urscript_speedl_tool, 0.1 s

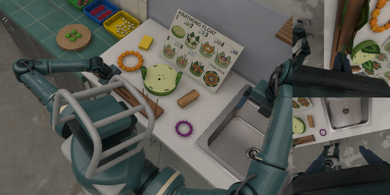R 327 653 321, 0 100 0, 75 0 -66, 110. L -141 1084 718, 42 91 6, 64 -34 69, 5. Base. Camera 2109, 0 86 51, 100 0 0

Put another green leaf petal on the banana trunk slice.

speedl(in_tool([0.000, 0.000, 0.000, 0.00, 0.00, 0.00]), a=5) # right
rq_move(0) # right
speedl(in_tool([-0.086, 0.106, -0.180, 0.10, 0.03, -0.07]), a=5) # left
rq_move(255) # left
set_base([0.000, 0.000, 0.00])
